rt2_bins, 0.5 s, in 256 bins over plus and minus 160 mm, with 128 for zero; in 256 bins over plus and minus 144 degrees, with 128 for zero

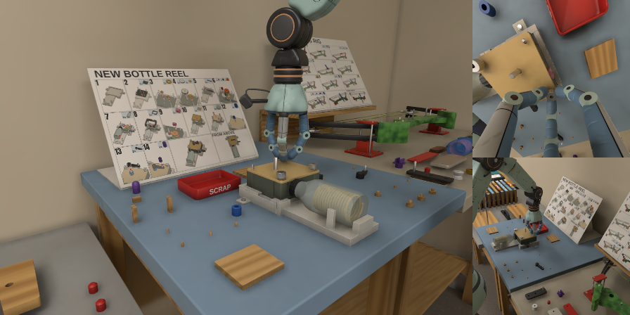R 423 143 79, 1 1 -100, 59 -81 0, 13, tips 0 -14 147, 13 8 147, -12 7 146. Base. Camera -22 610 243, 77 -58 -26, -60 -80 -1

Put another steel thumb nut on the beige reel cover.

0 128 129 128 128 128 75 255 128 128 128 128 128 128 128 128 128 128 128 128
